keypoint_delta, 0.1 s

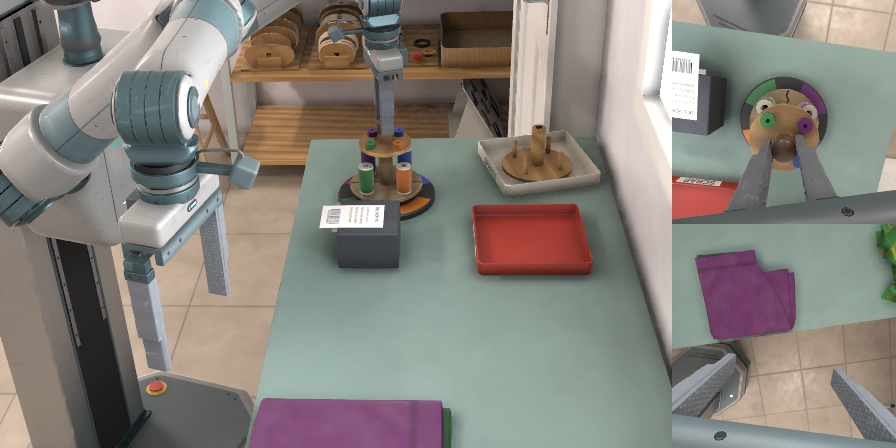R -197 666 872, 0 100 0, -36 0 -93, 128. L 48 869 1731, 0 100 0, -20 0 98, 30. Base. Camera 1031, -3 53 85, 100 5 0

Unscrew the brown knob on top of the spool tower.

R500500500 L500500499495500466504500537 B500500500
